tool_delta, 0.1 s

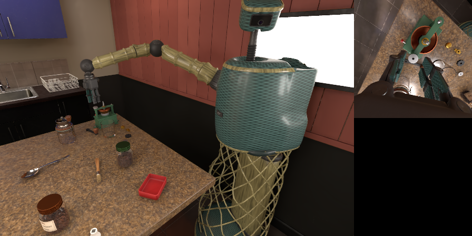R -579 431 1252, 0 100 -1, 86 -1 -50, 43. Base. Camera 637, 0 41 91, 100 0 0

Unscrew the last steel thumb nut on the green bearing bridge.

R500500514501500513500 B500500500
